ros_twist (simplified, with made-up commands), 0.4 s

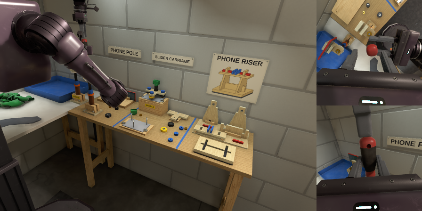R 535 133 443, 80 60 -7, 60 -80 0, 33. L 543 140 516, 0 -1 -100, -80 -60 0, 55. Base. Camera -313 -772 649, 81 38 -44, 44 -90 5

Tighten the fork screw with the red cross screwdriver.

right_twist: {linear: {x: 0.009, y: 0.007, z: 0.001}, angular: {x: 0.00, y: 0.00, z: 0.00}}
right_gripper: {position: 0.000}
left_twist: {linear: {x: -0.002, y: -0.002, z: 0.001}, angular: {x: 0.00, y: 0.00, z: 0.00}}
left_gripper: {position: 0.055}
cmd_vel: {linear: {x: 0.000, y: 0.000}, angular: {z: 0.000}}
